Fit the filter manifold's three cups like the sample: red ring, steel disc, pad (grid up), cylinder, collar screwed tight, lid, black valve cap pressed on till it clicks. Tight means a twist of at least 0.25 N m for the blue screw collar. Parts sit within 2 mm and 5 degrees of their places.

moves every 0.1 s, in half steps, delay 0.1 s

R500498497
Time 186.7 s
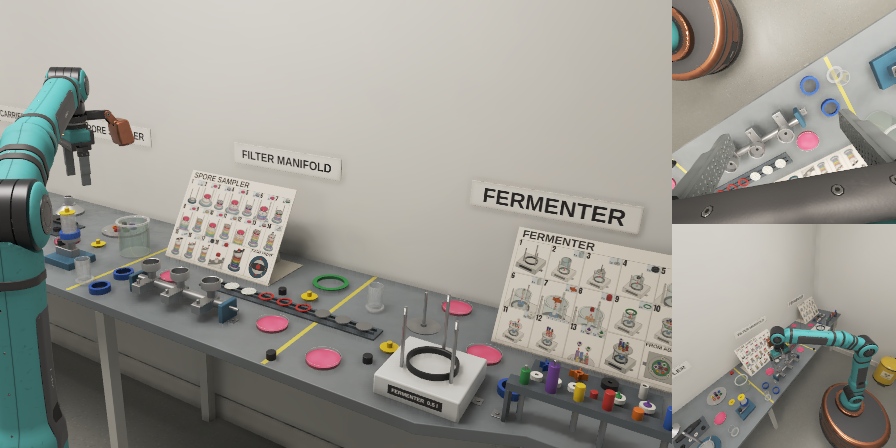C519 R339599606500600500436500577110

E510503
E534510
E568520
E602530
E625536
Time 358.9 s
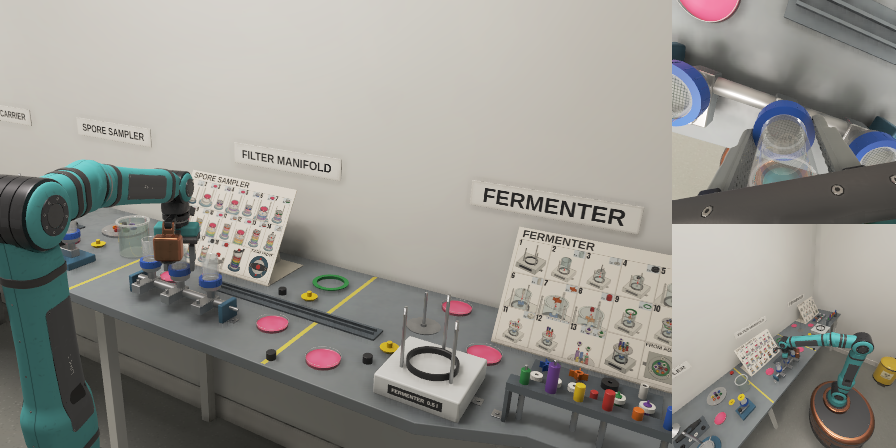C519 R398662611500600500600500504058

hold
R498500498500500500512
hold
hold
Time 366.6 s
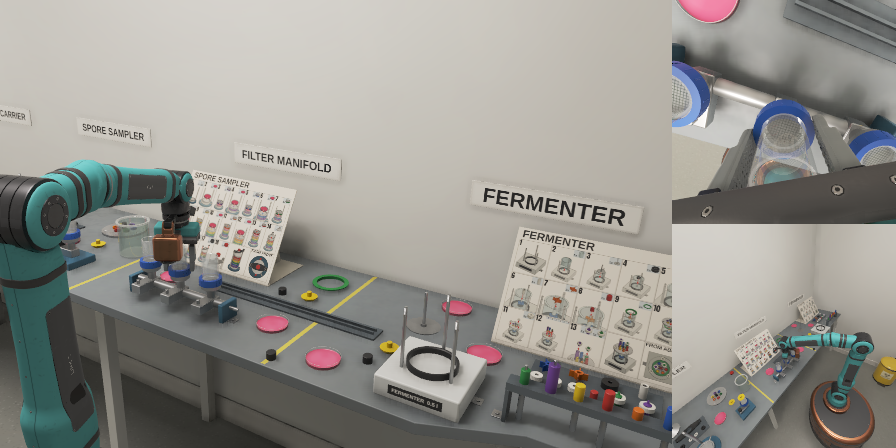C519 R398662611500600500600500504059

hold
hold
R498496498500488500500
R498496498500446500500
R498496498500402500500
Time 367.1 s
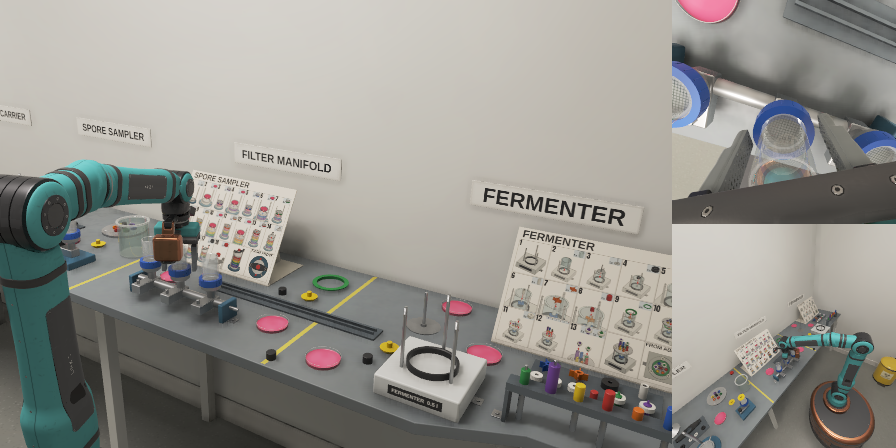C519 R398662611500600499600500504070

R500496498500370500500
R501498498500358500500
R501498498500354500500
R500498497500352500500
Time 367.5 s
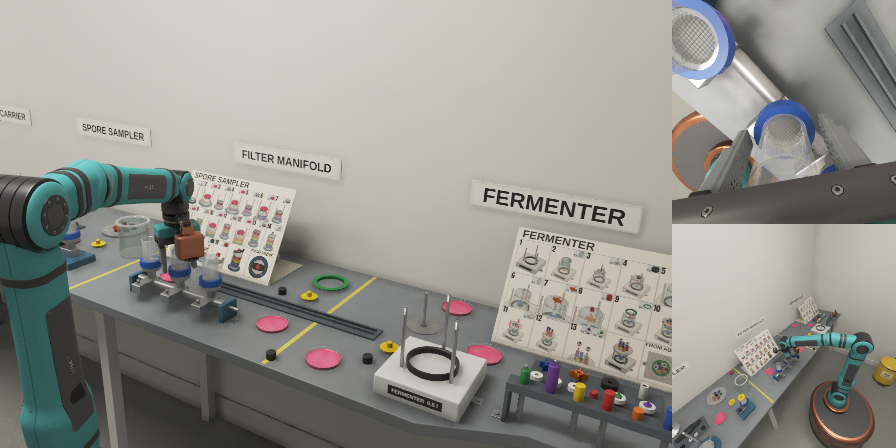C519 R398662611500600499580500560070

R500496497500352500500
R498496497502352499500
R499496498502352499500
R500496498502352500500
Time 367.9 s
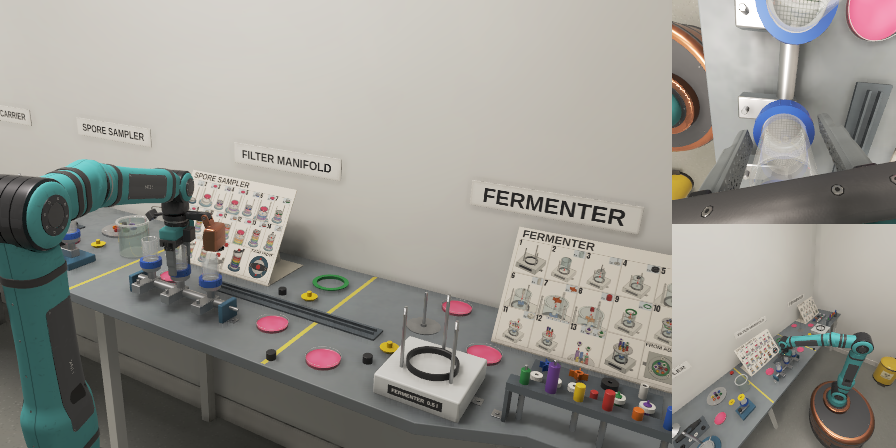C519 R398662611500600499512501599070

R500496498500352500500
R501496498500354500500
R499496497500354500500
R500498497500354500500
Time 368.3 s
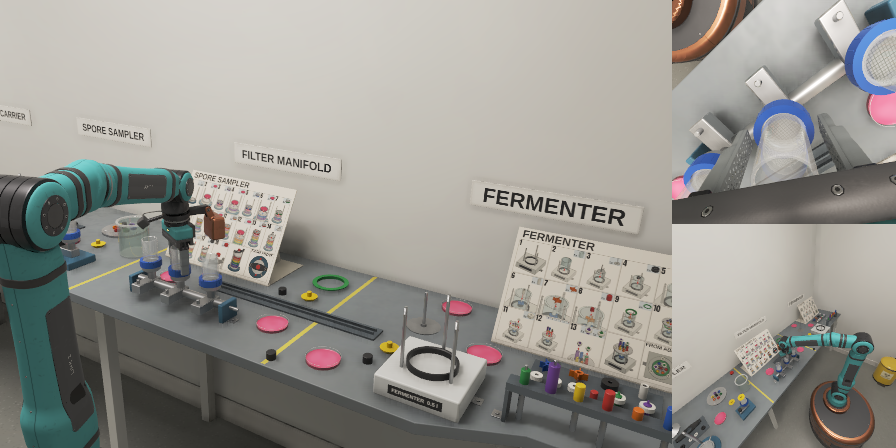C519 R398661611500600500436500576070

R500498497500352500500
R499498498500352500500
R499498498501352502500
R500496498500352502500
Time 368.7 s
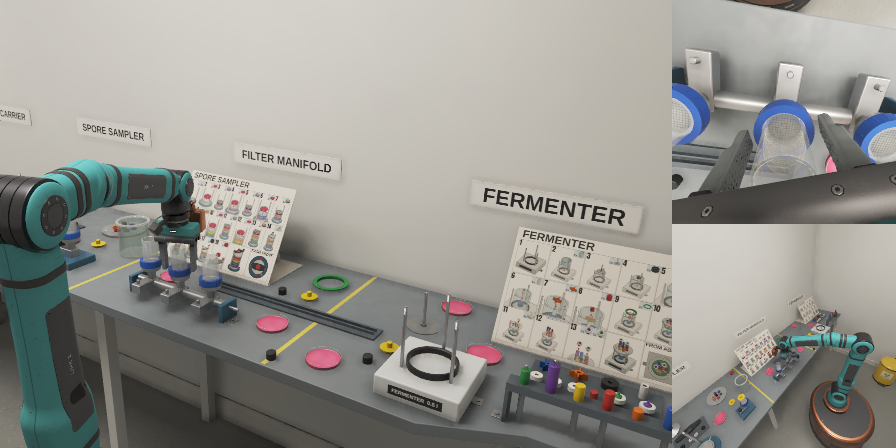C519 R398661611500600500400500506070

R501496496500352500500
R499496497500352500500
R499498497500352500500
R499498499500354500500
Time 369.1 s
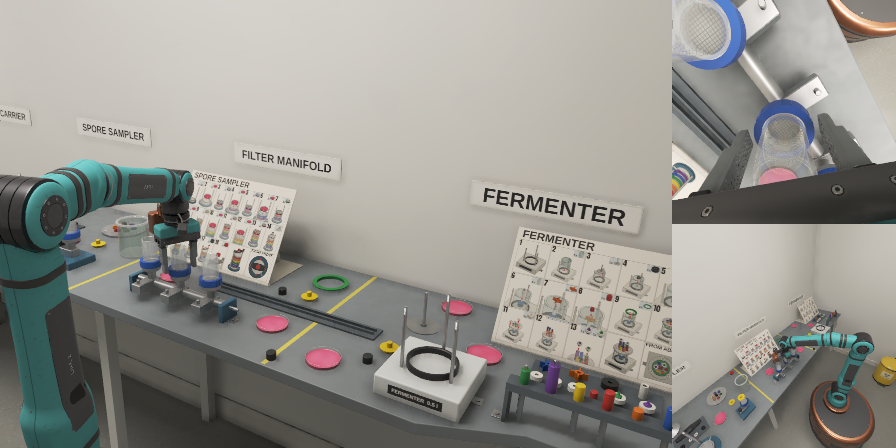C519 R398661611500600500428500431070

R501498497500354500500
R499498498500354500500
R500498498500352500500
R500498498498352500500
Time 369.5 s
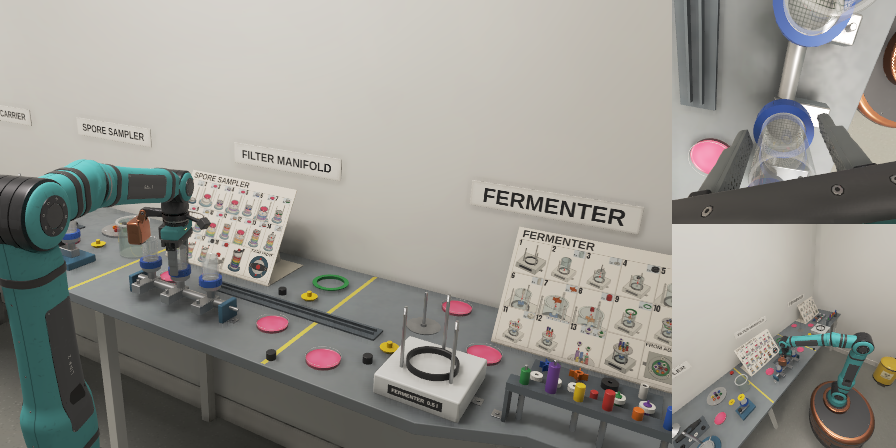C519 R398661611500600500500500400070

R500498498498352500500
R499498497498352499500
R500498497500380500500
R500498497500424500460
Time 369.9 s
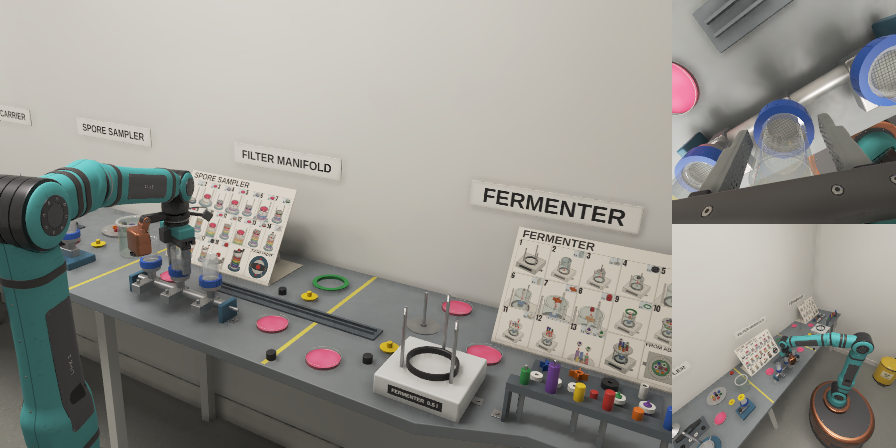C519 R398661611500600500566500425070

R501496497500468500460
R499496498500492500460
R499496498500500500490
R499496498500500500490
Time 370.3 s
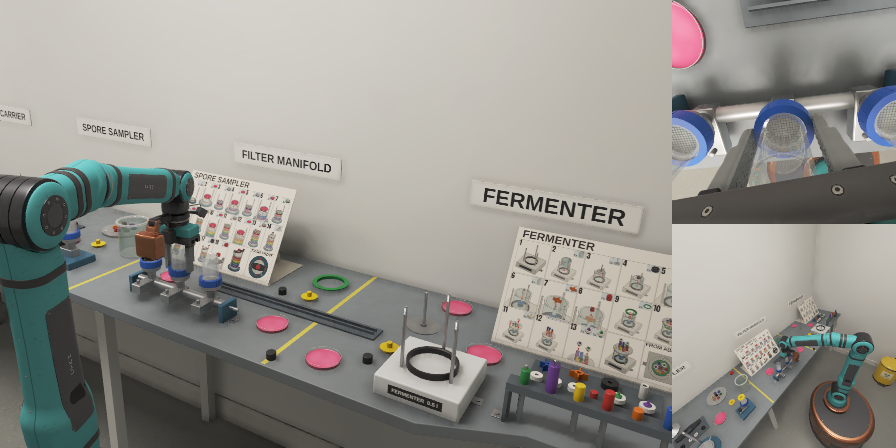C519 R398661611500600500591500459058

R499498498500528500490
R499498498500572500500
R499498498500614500500
R499498498500638500500
R500498497500644500500
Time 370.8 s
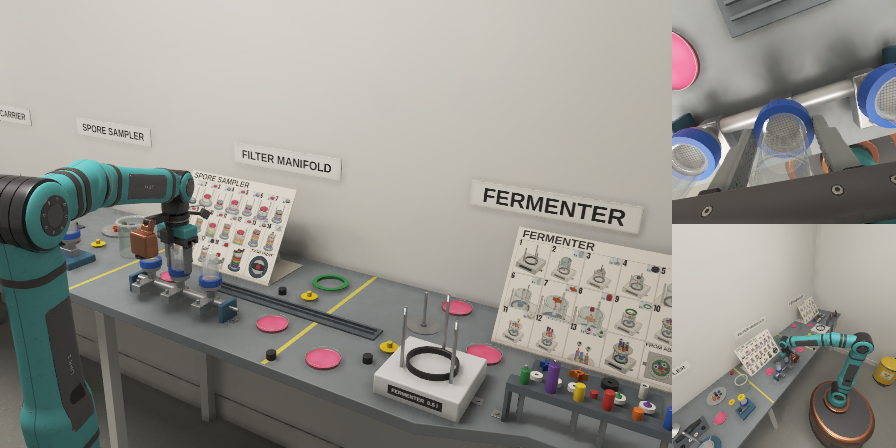C519 R398661611500600500576500435058

R500498497500646500500
R499498497500648500500
R501498498500648500500
R500498498500648500500
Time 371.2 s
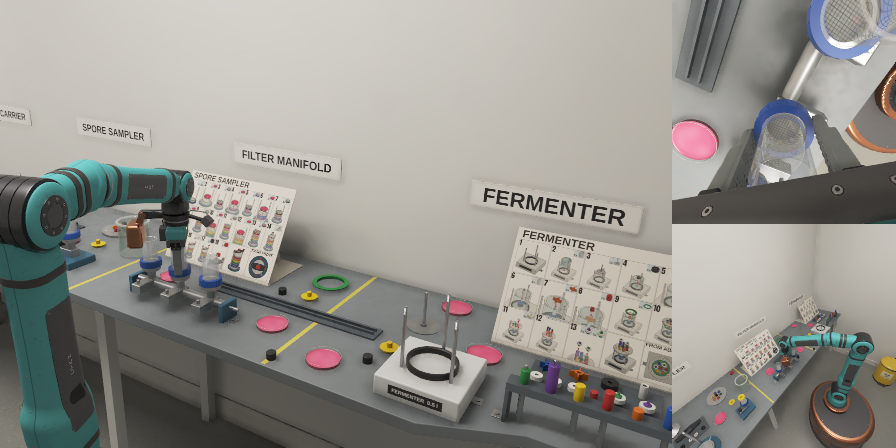C519 R398661611500600500506500400058

R500498498500648500500
R499498498500648500500
R501498497500648500500
R500498497500648500500
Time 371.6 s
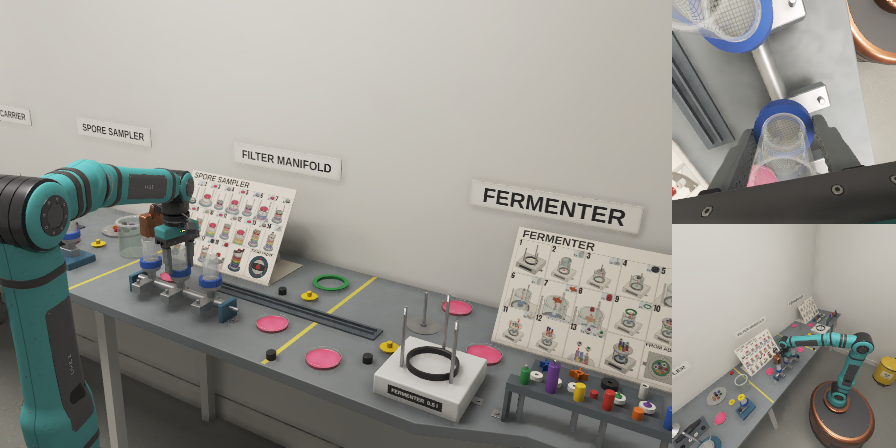C519 R398662611500600500431500428058

R499498497500648500500
R499498497500648500500
R498498498500648500500
R500498496500646500500
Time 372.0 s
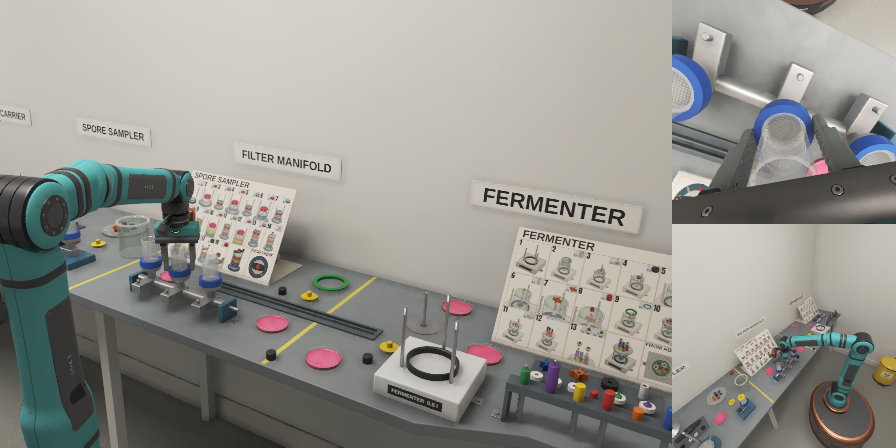C519 R398662611500600500400500501058

R499498496500646500500
R498498496500648500500
R498498497500648500500
R500498497500648500500
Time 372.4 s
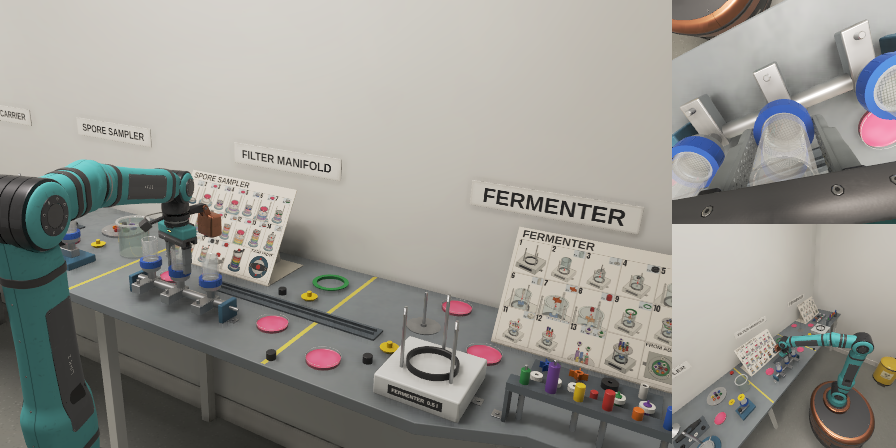C519 R398662611500600500432500573058

R499498497500648500500
R499498497500648500500
R498498498500648500500
R498498498500648500500
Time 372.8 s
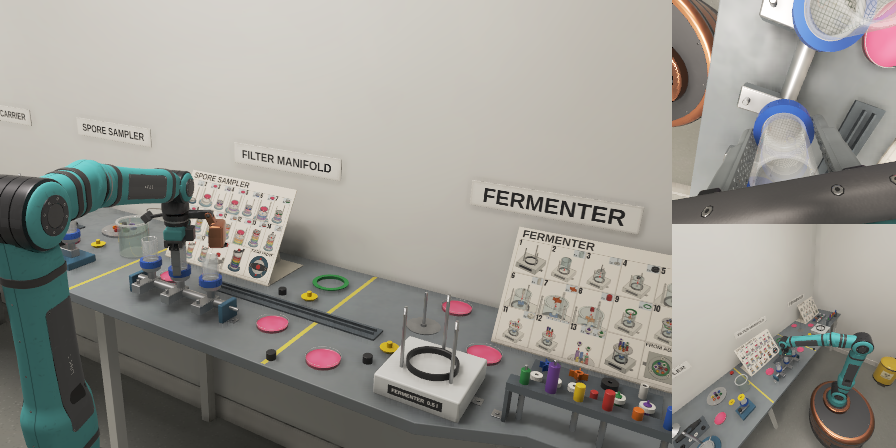C519 R398662611500600500507500600058

R499498498500648500500
R499498498500648500500
R499498498500646500500
R500498497500640500500
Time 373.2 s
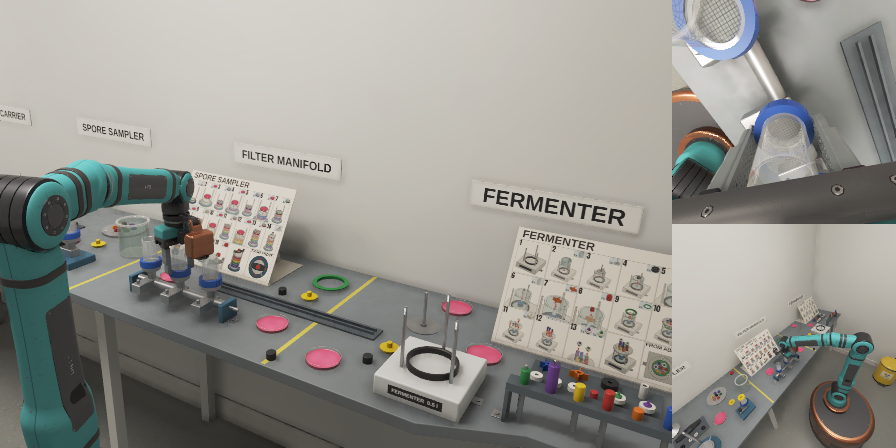C519 R398662611500600500570500571058

R499498497500602500500
hold
R498498498500522500500
hold
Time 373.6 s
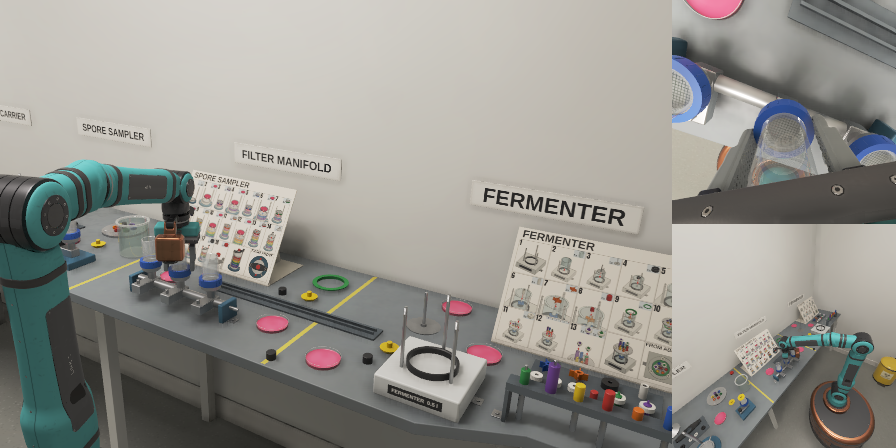C519 R398662611500600500600500506058

hold
hold
R500498498500500500512
hold
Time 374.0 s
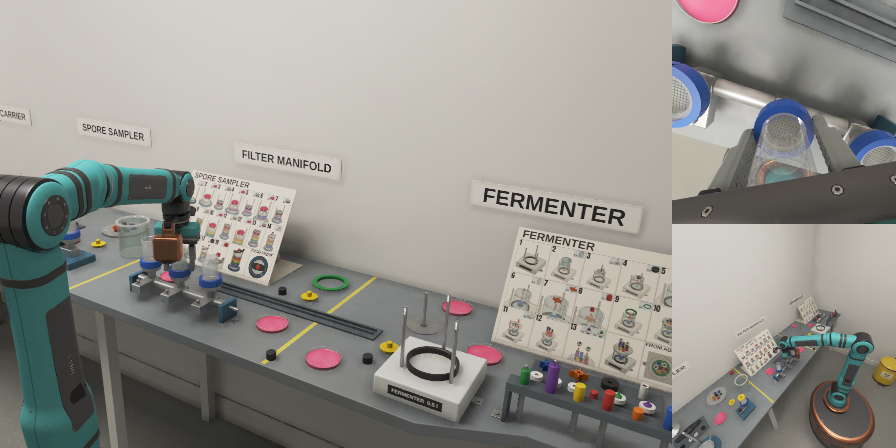C519 R398662611500600500600500503058

hold
R500496498
R500496498500474500500
R498496498500430500500
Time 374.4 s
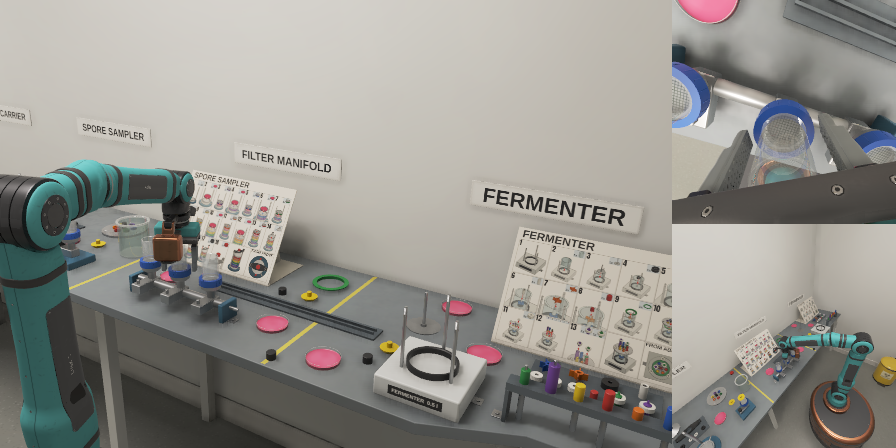C519 R398662611500600499600500503070

R498498498502386500500
R498498498502360498500
R501496498501352498500
R499496497501350498500
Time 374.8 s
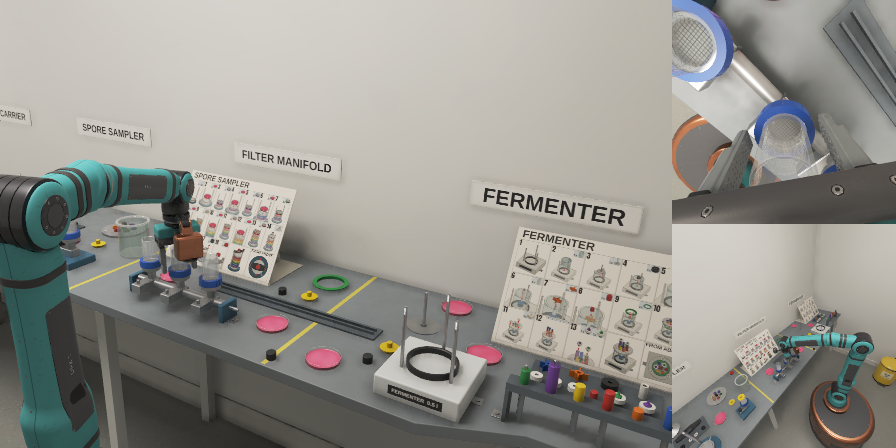C519 R398662611500600500582500558070

R500496497500348500500
R500498497500348500500
R501498497500348500500
R500498498500348500500
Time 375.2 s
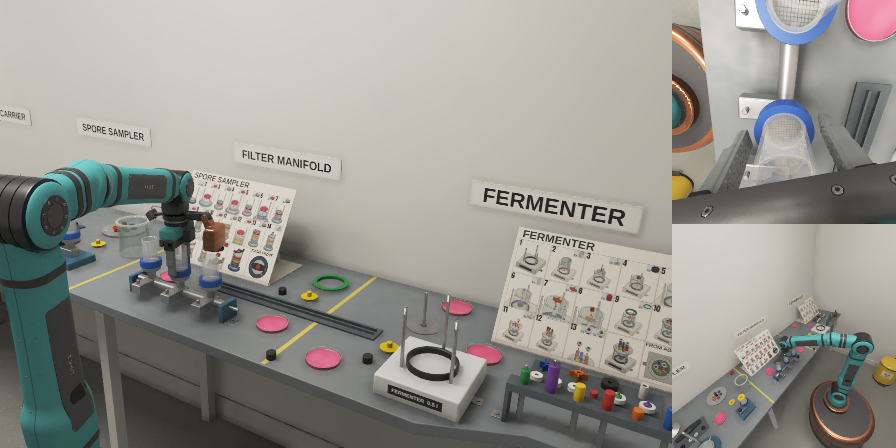C519 R398662611500600500512500599070

R500498498500348500500
R498498498502348500500
R499498497502374501500
R500496497502418501500
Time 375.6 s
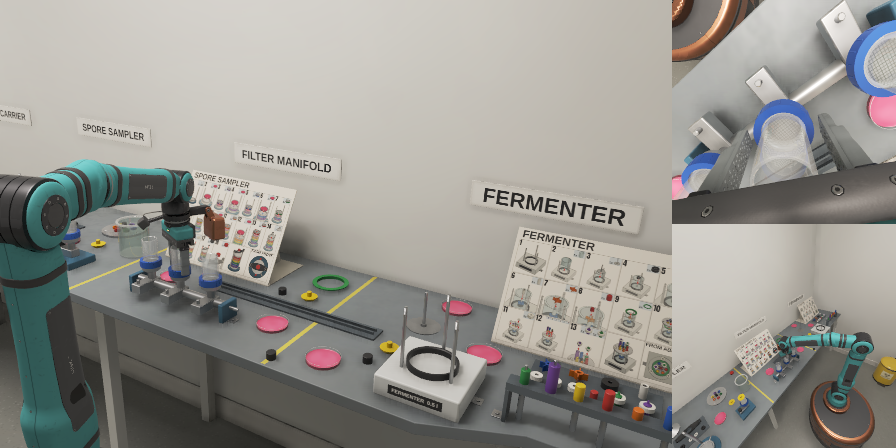C519 R398662611500600499442500582070

R500496497500462500460
R500496497500488500460
R501498497500498500460
R499498498500500500490
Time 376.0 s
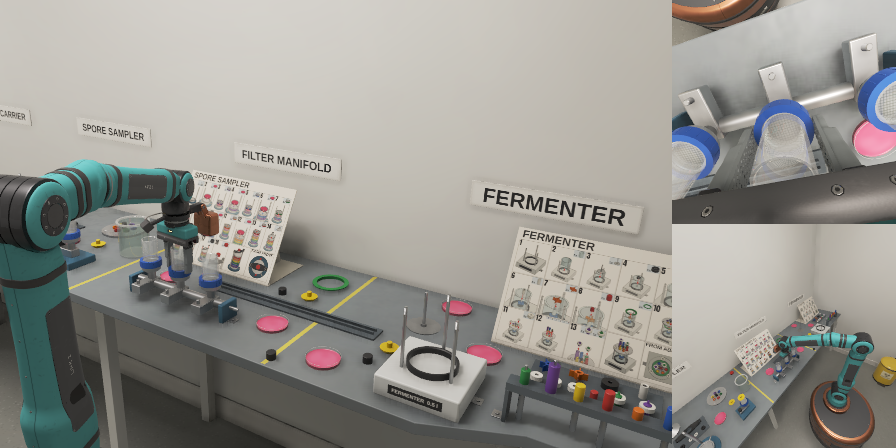C519 R398662611500600500417500556059

R499498498500520500490
R499498498500554500490
R499498498502586499500
R500498497502604499500
R500498497500610500500
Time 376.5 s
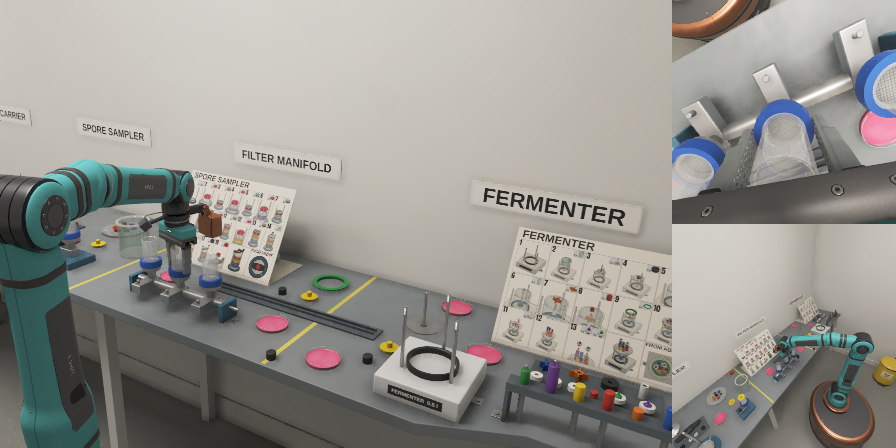C519 R398662611500600500431500572058

R500498497500614500500
R499498497500614500500
R499498497500614500500
R500498498500614500500
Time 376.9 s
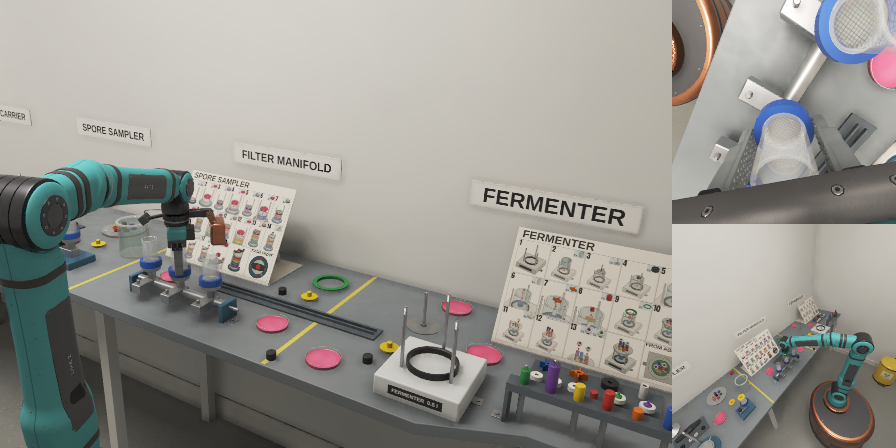C519 R398662611500600500485500599058

R500498498500616500500
R500498498500618500500
R499498498500620500500
R499498498500602500500
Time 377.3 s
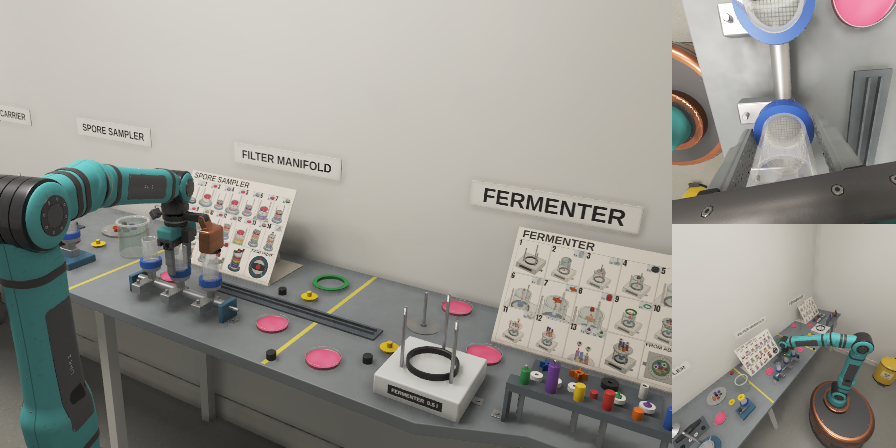C519 R398662611500600500544500590059

R500498497500568500500
R500498497500538500490
R500498497500518500490
R500498497500510500490
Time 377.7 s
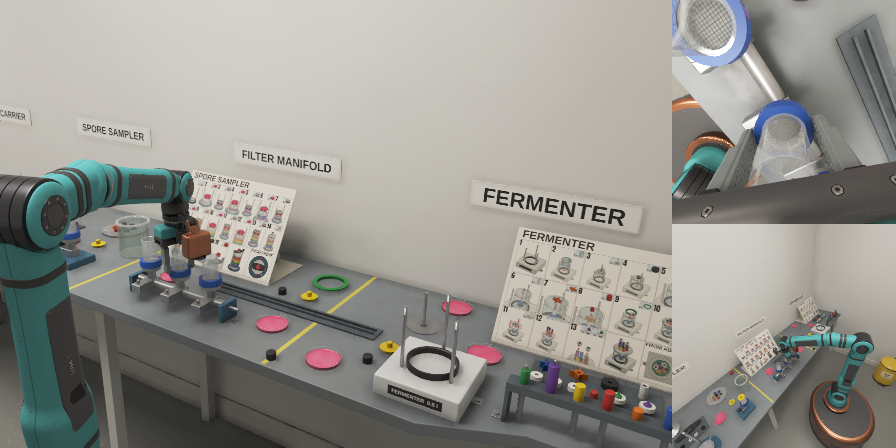C519 R398662611500600500576500565059

hold
hold
hold
hold
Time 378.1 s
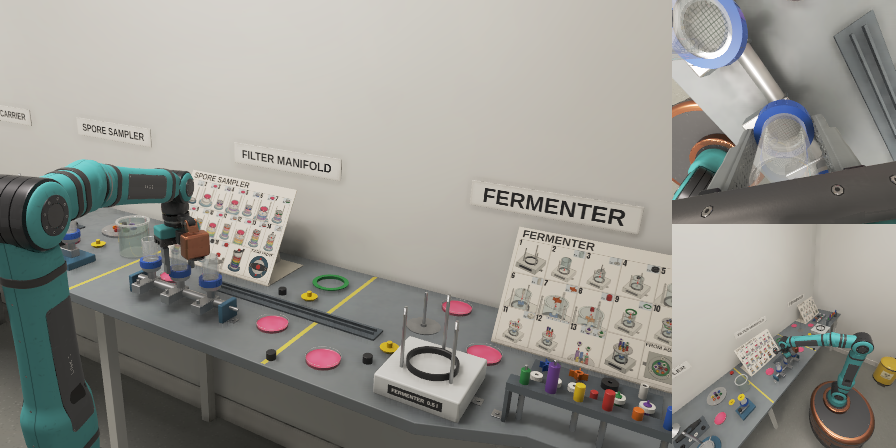C519 R398662611500600500578500563058

R500498497500504500514
hold
hold
hold
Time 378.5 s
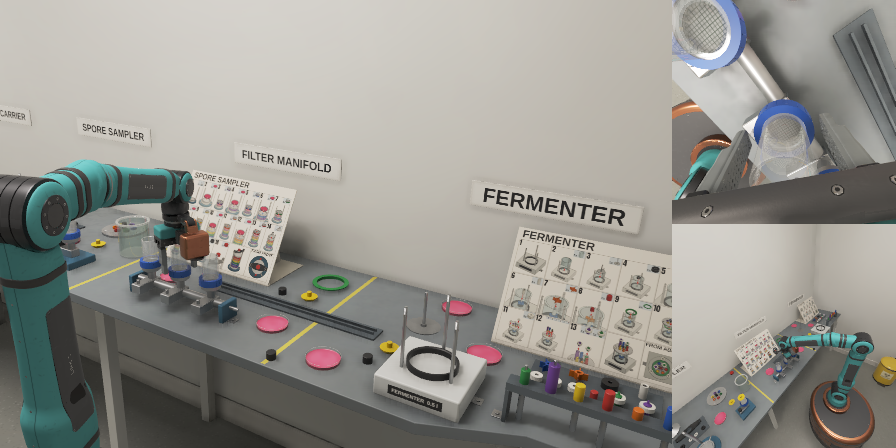C519 R398662611500600500579500562072

R500486497
R500466497
R501430496500498500500
R503392492500496500500
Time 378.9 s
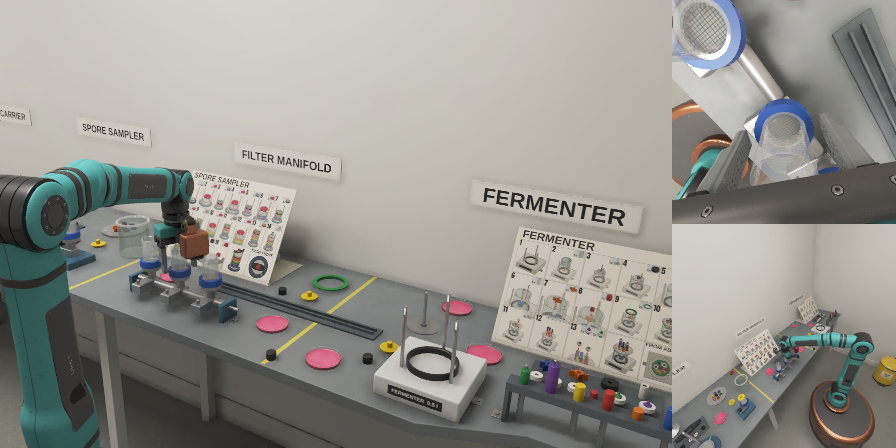C519 R398661611500600500579500561072

R513376487500490500500
R526384480500482500500
R554416474500470500460
R590450474500458500460
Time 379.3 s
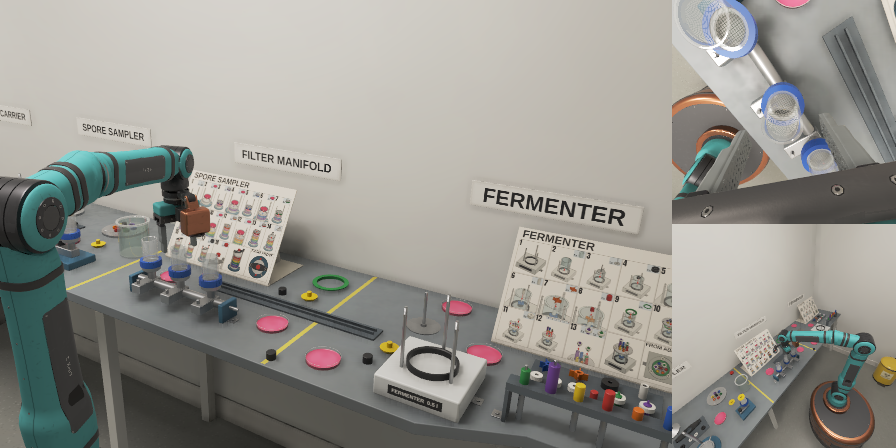C519 R400644610500600500576500564072

R627478481500448500465
R654496490500442500500
R669510503502438499500
R673526513502434499500
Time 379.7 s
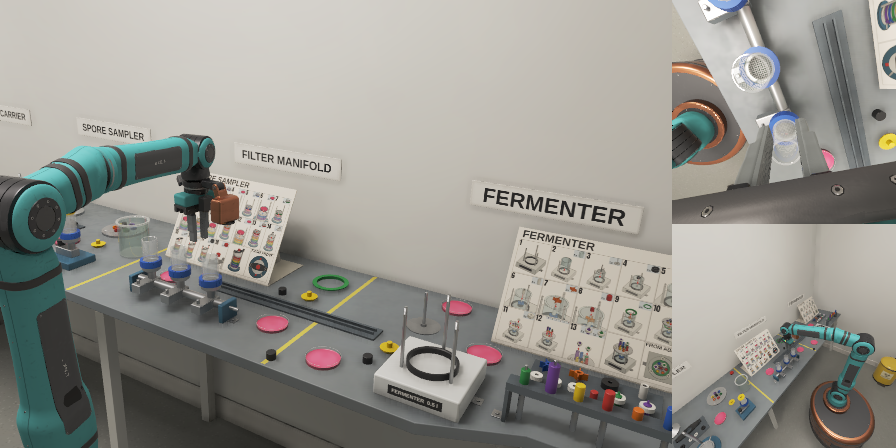C519 R413638607500600500561501579025

R669548524501430497500
R661568533499426498500
R656580540499422498500
R655578545500420498500
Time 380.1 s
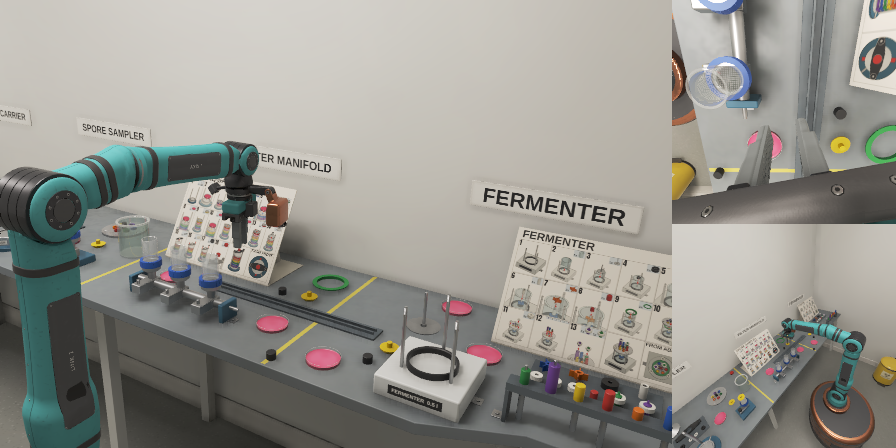C519 R443643610499600500524500597025

R659570546502422498500
R661566543502430498500
R651576538502442498500
R627594529500458498500
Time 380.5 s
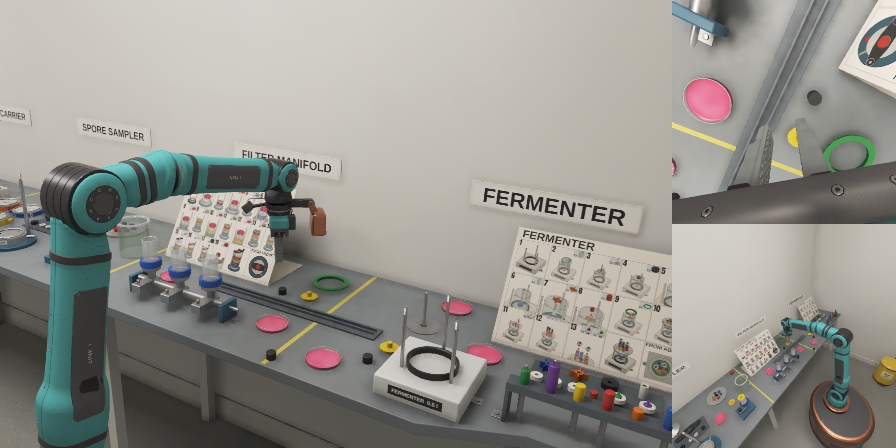C519 R468655617500600500481500598025

R592604519501472498500
R556596511501484498500
R526570506
R508540501
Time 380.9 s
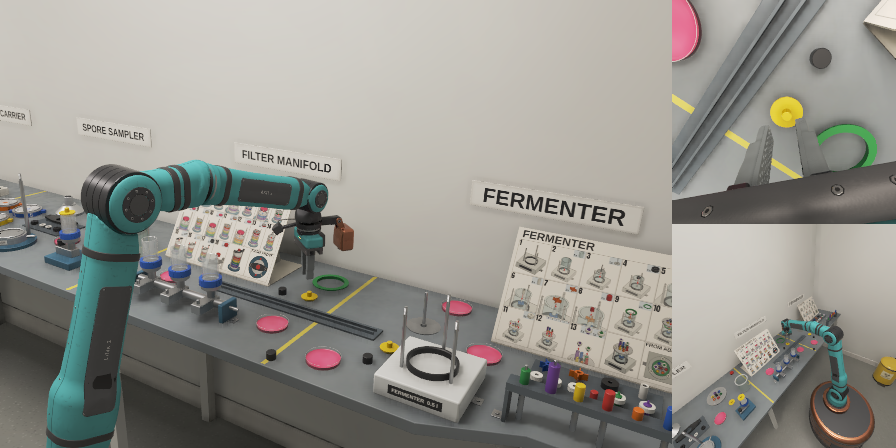C519 R485670621500600500462500593025

hold
hold
hold
hold
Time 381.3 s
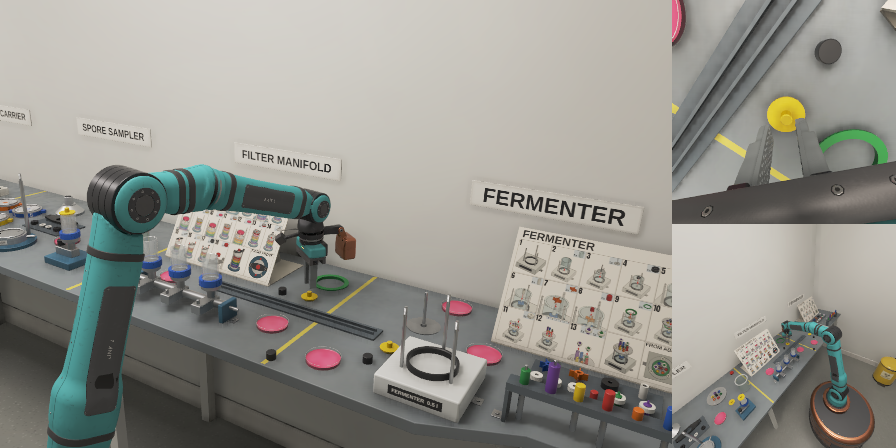C519 R486676622500600500461500592025

R498512499
R497528501
R495542502
R497544501
R498532499
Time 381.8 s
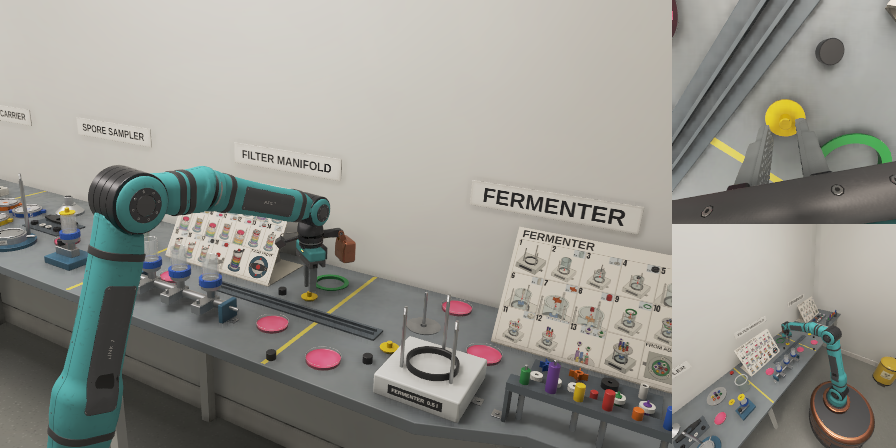C519 R486678622500600500461500592025

R498516499500500500496
hold
hold
R499496497
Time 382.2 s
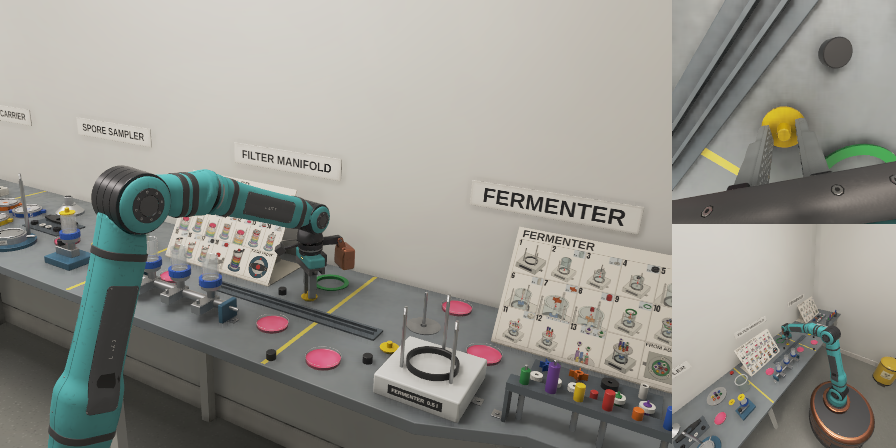C519 R486684622500600500461500592025

R499496497500500500496
hold
R501498498500500500496
hold
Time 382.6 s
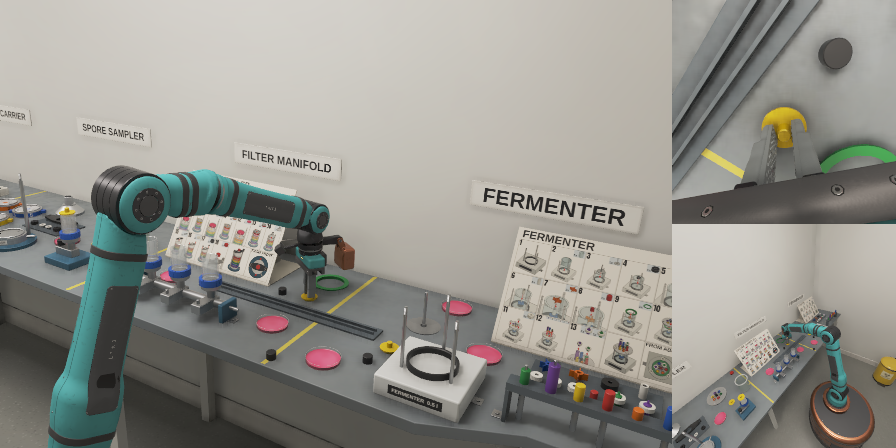C519 R486683622500600500461500592017

R501498498500500500496
hold
R499494497
R494476498502498501500
R489452495502496501500
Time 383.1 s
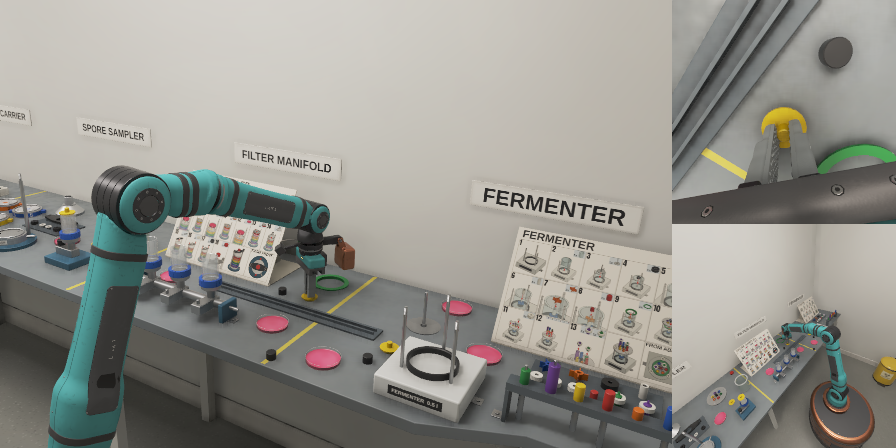C519 R486683622500600500461500592013

R467416486500486500500
R441390475500476500500
R409372463500462500500
R389368454500454500500
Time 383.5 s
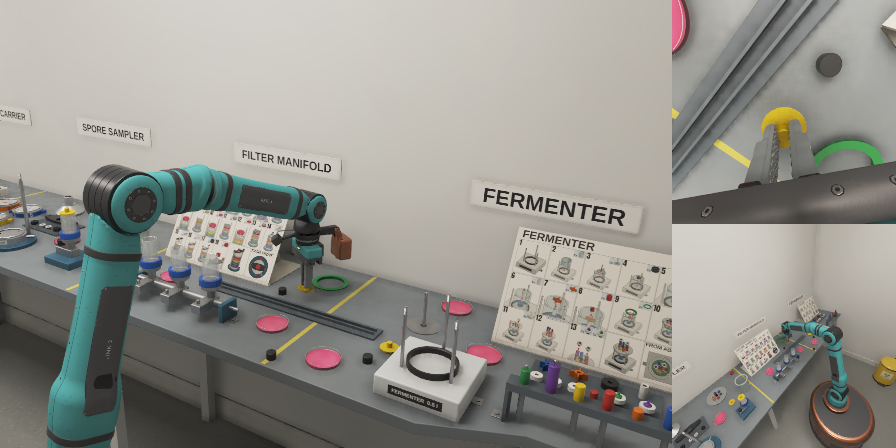C519 R482674621500600500456500590013

R377372449500450500500
R372380447500450500500
R367384447500450500500
R362388445499450502500
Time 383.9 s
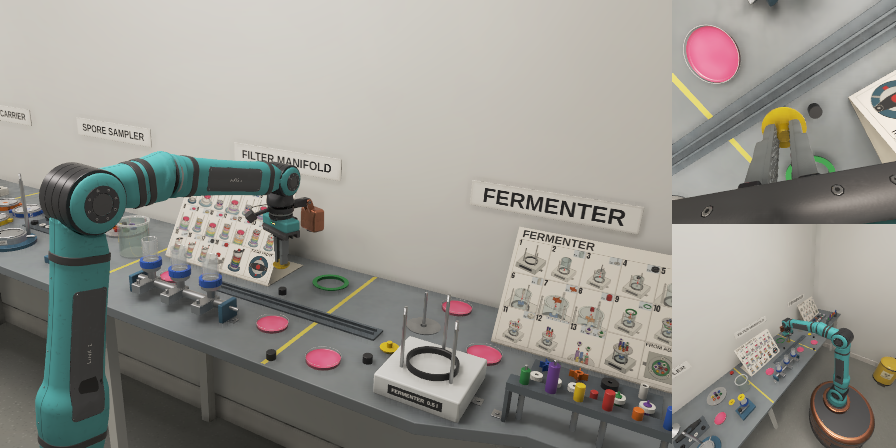C519 R464653614501600500434500575013

R357398442499448501500
R354412441500446503500
R357446442501446502500
R366482446501450502500
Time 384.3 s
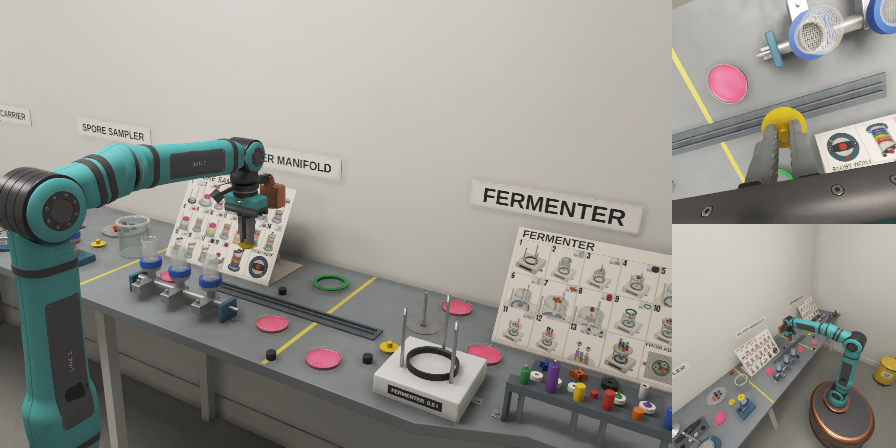C519 R442637605501600500416501554013

R396520458499462503500
R430540470499474503500
R462536484
R483522493
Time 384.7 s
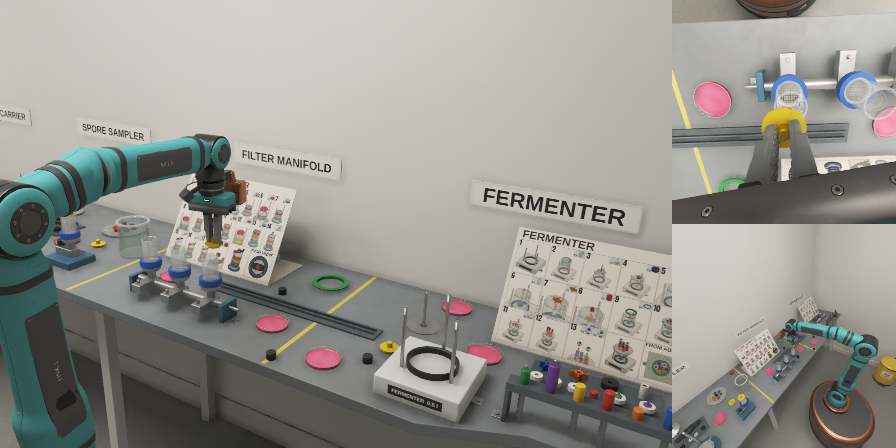C519 R424637598500600500405500533013

hold
hold
hold
hold
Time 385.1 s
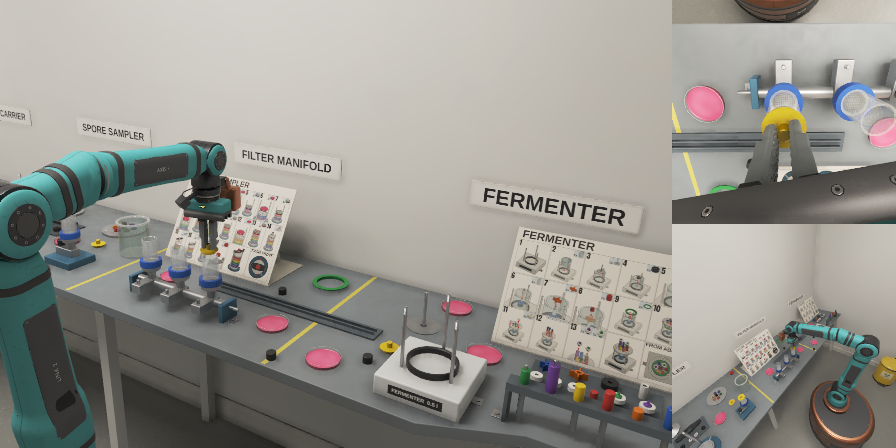C519 R422640597500600500405500530013

R499506498
R499514496
R499522496
R499522498
R499516498
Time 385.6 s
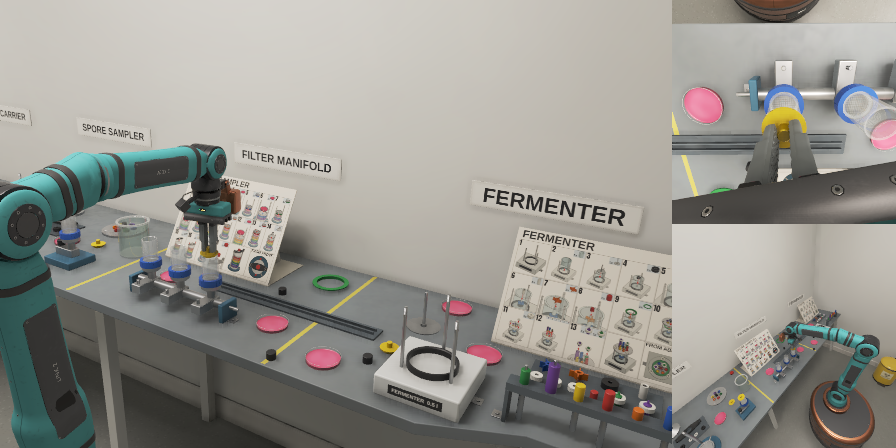C519 R422642597500600500405500530013

R499510498500500500512
hold
hold
hold
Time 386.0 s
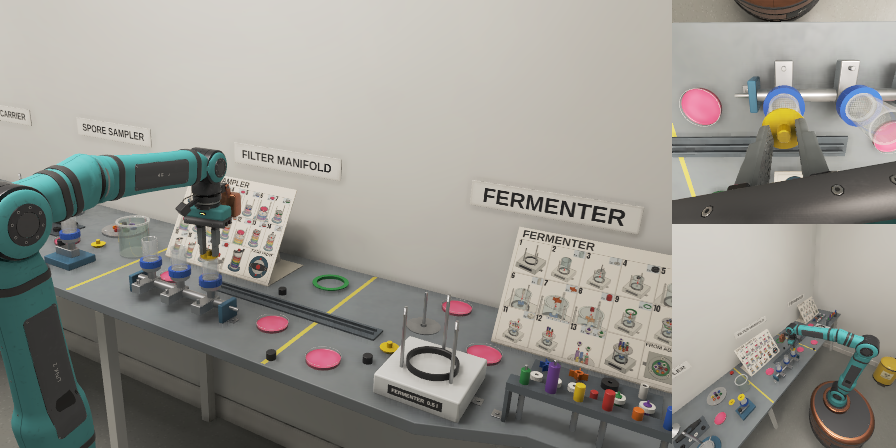C519 R422644597500600500405500530025

R499494498
R499474498
R505452496500498500500
R532430488502492499500
R566424475502482499500
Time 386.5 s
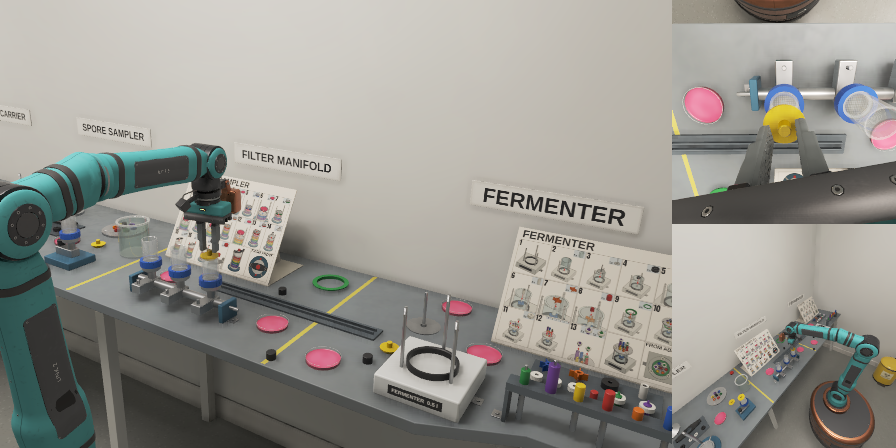C519 R422640597500600500405500530025

R611442460500472500500
R645470447499462498500
R665504441500458498500
R671530437500454498500
